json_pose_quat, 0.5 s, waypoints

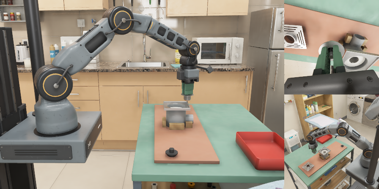R 554 267 136, 0 0 -100, 37 -93 0, 11. Base. Camera 387 -820 399, -3 97 -25, 100 3 -1
{"arm": {"position": [0.554, 0.267, 0.136], "rotation": [0.000, -0.982, -0.188, 0.002], "gripper": 0.011}, "base": [0.000, 0.000, 0.000]}

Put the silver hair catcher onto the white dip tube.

{"arm": {"position": [0.502, 0.187, 0.155], "rotation": [-0.002, -1.000, -0.021, 0.004], "gripper": 0.007}}
